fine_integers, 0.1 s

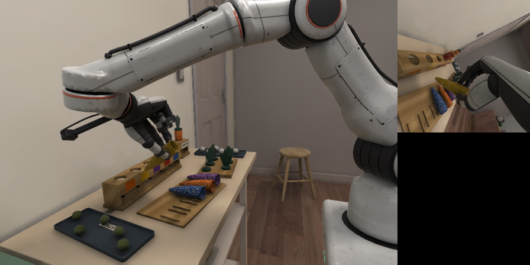R 597 106 941, -24 -52 -82, 49 -79 36, 31, tips 21 40 176, 34 91 178, 9 94 177, -14 58 80, -31 59 73. Base. Camera 227 621 1103, 44 -88 -19, -90 -44 -4
59689,10573,94053,25404,5955,-5074,3090,2132,4037,17619,3413,9150,17769,854,9365,17726,-1425,5847,8048,-3081,5884,7284,0,0,0

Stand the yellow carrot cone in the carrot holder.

62033,10083,94476,24125,7228,-6305,1614,2335,5848,17141,3279,8184,17488,810,8512,17442,-1415,6039,7988,-3067,5970,7216,2,3,0
